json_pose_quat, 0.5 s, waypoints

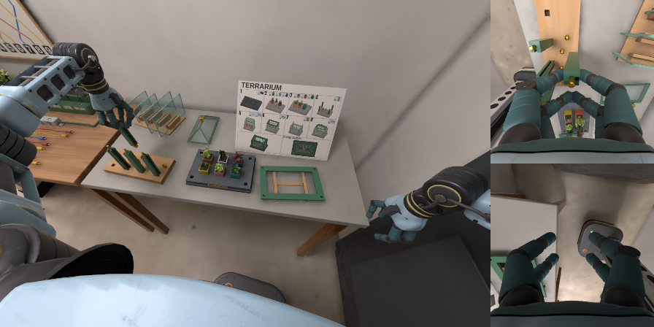R 385 -316 120, 0 0 -100, -97 -24 -1, 46, tips 19 -31 131, 19 31 131, -19 30 131, -19 -30 131. L 491 569 212, 0 0 -100, 100 4 0, 13, tips 19 14 130, 19 -15 130, -19 -5 127, -19 5 127. Base. Head 15 53. Camera 126 20 636, 58 15 -80, 26 -97 0
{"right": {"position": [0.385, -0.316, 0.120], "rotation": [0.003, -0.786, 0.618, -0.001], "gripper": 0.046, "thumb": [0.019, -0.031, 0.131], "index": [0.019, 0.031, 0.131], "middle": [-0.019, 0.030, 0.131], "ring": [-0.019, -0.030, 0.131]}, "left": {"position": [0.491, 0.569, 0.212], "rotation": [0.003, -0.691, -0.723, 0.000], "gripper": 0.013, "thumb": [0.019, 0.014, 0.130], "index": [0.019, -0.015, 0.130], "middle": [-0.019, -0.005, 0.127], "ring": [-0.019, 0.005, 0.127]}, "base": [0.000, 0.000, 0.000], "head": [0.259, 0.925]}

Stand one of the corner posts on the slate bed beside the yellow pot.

{"right": {"position": [0.384, -0.316, 0.121], "gripper": 0.045}, "left": {"position": [0.520, 0.444, 0.210], "rotation": [-0.001, -0.681, -0.732, 0.002], "gripper": 0.000, "thumb": [0.019, -0.010, 0.118], "index": [0.019, 0.021, 0.107], "middle": [-0.019, 0.019, 0.110], "ring": [-0.019, -0.019, 0.110]}}
